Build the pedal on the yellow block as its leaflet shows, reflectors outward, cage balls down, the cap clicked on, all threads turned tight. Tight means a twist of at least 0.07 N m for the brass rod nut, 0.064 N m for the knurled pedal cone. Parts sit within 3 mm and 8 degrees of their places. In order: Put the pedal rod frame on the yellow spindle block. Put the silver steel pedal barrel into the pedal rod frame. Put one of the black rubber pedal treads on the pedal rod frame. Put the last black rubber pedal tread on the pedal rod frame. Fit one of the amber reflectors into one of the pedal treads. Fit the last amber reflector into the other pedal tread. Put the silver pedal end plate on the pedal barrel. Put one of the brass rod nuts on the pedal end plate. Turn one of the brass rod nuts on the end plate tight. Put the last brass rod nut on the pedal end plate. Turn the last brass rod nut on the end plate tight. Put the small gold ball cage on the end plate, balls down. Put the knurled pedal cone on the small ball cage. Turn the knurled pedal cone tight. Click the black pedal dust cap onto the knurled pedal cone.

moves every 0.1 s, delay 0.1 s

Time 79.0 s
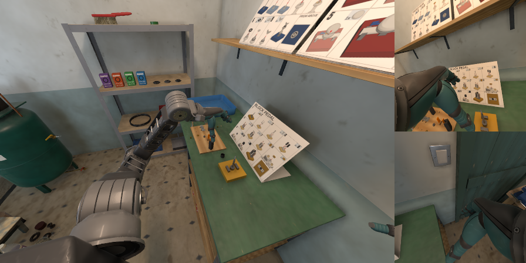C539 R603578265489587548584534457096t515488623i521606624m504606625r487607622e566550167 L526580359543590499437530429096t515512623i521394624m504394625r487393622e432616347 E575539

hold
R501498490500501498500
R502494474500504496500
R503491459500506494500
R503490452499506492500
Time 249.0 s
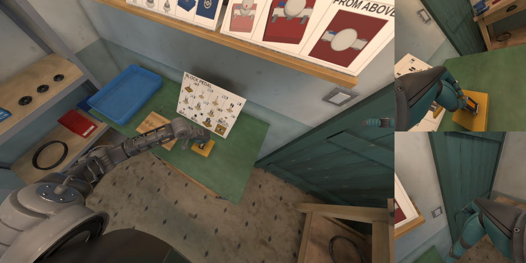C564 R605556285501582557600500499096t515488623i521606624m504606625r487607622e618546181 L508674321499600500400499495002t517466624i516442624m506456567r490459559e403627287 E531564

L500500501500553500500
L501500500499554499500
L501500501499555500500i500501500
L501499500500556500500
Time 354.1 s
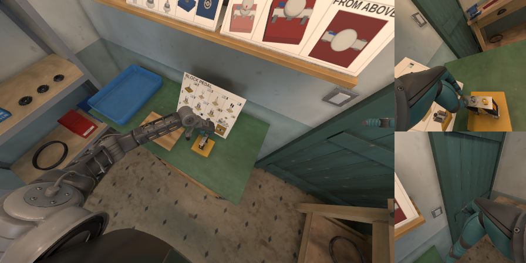C564 R605556285501582557600500499096t515488623i521606624m504606625r487607622e618546181 L515674334500600501400500498004t520466623i516440625m506455563r490457556e412625294 E531564

L500500500499530500500t498498500
L500500500499530500500
L500500500500528500500
L501500500500517500500
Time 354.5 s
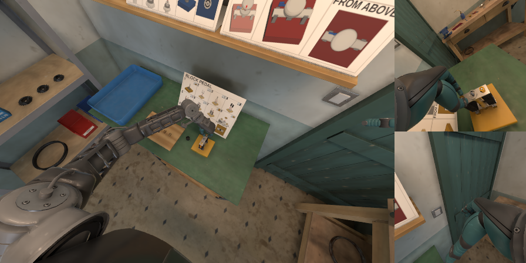C564 R605556285501582557600500499096t515488623i521606624m504606625r487607622e618546181 L514674334500600500411500546003t519466624i516440625m506455563r490457556e420621301 E531564

hold
Lt499499499
L500500499
Lt496502501i500503501m500501511r500502510
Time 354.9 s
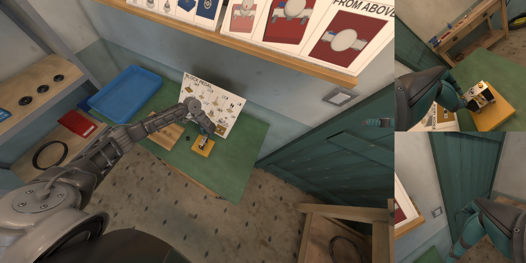C564 R605556285501582557600500499096t515488623i521606624m504606625r487607622e618546181 L515674334500600500416500554003t518466623i516440625m506455563r490457556e422620302 E531564

Lt497503501
Li501505500
Li501507499
hold
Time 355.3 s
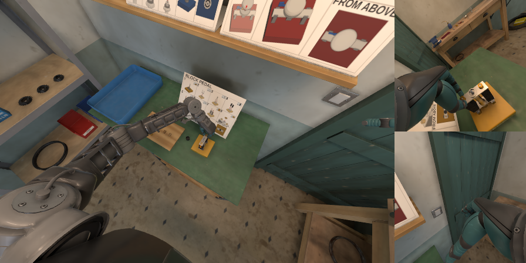C564 R605556285501582557600500499096t515488623i521606624m504606625r487607622e618546181 L515674334500600500416500554004t515469624i516444626m506457574r490460565e422620302 E531564

Lt500496499i500503499
Lt500491498i501507497m500500498r500500499
Lt501486496i502512495m500500497r500500497
Lt501486496i502513495m500500497
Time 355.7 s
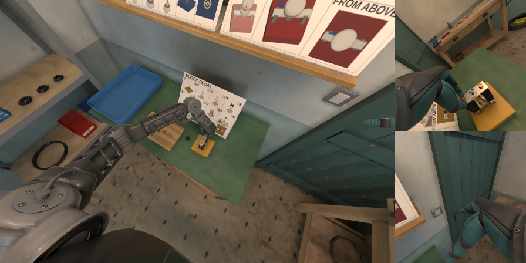C564 R605556285501582557600500499096t515488623i521606624m504606625r487607622e618546181 L515674334500600500416500554002t515468624i516446625m506456573r490459565e422620302 E531564

Lm500500497r500500497
Lm500500497r500500497
Lm500500497
Lm500500497r500500497
